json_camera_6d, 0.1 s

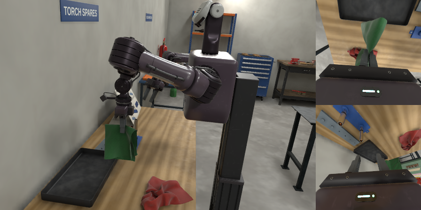R -59 -35 1534, -42 90 -11, 73 26 -63, 46. L -156 111 1154, -6 95 31, 14 -30 94, 3. Base. Camera 775, 7 -95 -32
{"right": {"position": [-0.059, -0.035, 1.534], "rotation": [0.540, 0.343, 0.769, 0.729, 0.265, -0.631], "gripper": 0.046}, "left": {"position": [-0.156, 0.111, 1.154], "rotation": [-0.989, -0.100, 0.112, 0.137, -0.302, 0.943], "gripper": 0.003}, "base": [0.000, 0.000, 0.000]}

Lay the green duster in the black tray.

{"right": {"position": [-0.060, -0.034, 1.535], "rotation": [0.540, 0.343, 0.768, 0.730, 0.264, -0.631], "gripper": 0.046}, "left": {"position": [-0.200, 0.105, 1.185], "rotation": [-0.988, -0.106, 0.111, 0.138, -0.304, 0.943], "gripper": 0.000}, "base": [0.000, 0.000, 0.000]}
